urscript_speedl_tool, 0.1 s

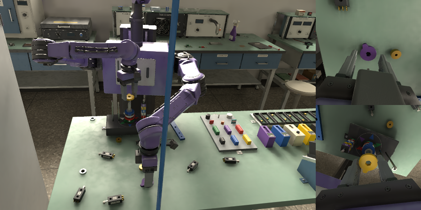R -101 520 960, 0 100 0, -78 0 -62, 43. L -1 664 618, 0 100 0, -12 0 99, 55. Base. Camera 698, 3 51 86, 100 -5 0

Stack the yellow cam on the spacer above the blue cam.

speedl(in_tool([0.000, 0.000, 0.046, 0.00, 0.00, 0.00]), a=5) # right
rq_move(166) # right
speedl(in_tool([0.000, 0.000, 0.000, 0.00, 0.00, 0.00]), a=5) # left
rq_move(107) # left
set_base([0.000, 0.000, 0.00])
